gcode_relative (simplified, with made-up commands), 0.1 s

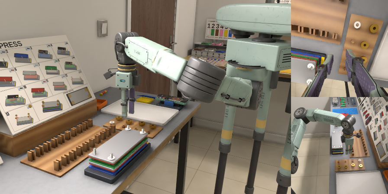R 554 -249 947, 0 1 -100, -76 -65 -1, 29. Base. Camera 1034 572 1306, -54 -78 -31, -83 56 3

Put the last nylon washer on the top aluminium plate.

G91 G1 X2.2 Y-21.5 Z-6.0 A0.0 B0.1 C-2.7 S28.8
